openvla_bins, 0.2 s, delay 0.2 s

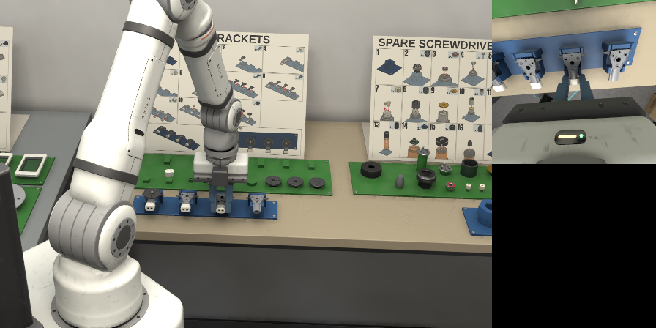R -53 89 1750, -2 86 52, 100 3 -2, 20. Base. Camera 1024, 2 -85 -52

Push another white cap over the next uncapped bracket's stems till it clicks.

128 129 126 128 128 128 28 128 128 128
